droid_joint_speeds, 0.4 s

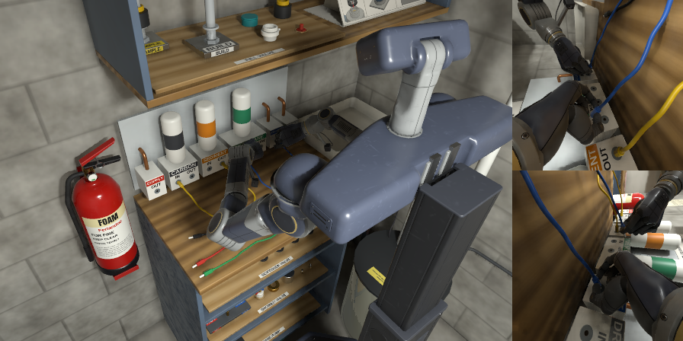R joints 30 43 -32 47 75 -58 -134, 682 -226 69, 73 3 -68, -4 100 0, 3, tips 18 34 107, 19 57 108, 6 45 62, -10 43 56, -22 42 51. L joints 11 45 -59 62 49 -33 -75, 654 -38 97, 73 1 -68, -1 100 0, 1, tips 15 -35 106, 18 -57 108, 6 -45 62, -10 -44 56, -22 -42 51. Torso joints 717. Base. Camera -330 622 1040, 62 -45 -65, -58 -82 1

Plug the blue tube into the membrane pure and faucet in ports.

[-0.05, 0.07, 0.02, -0.09, 0.02, 0.01, -0.01, 1.00, 0.000, 0.011, -0.005, 0.000, -0.006, -0.005, 0.000, 0.000, 0.000, 0.000, 0.000, 0.000, 0.000, 0.000, 0.000, 0.00, 0.00, 0.00, -0.01, 0.01, 0.00, 0.00, 0.99, -0.003, 0.000, -0.001, 0.002, 0.003, -0.003, 0.000, 0.000, 0.000, 0.000, 0.000, 0.000, 0.000, 0.000, 0.000, 0.000, 0.000, 0.000, 0.000]
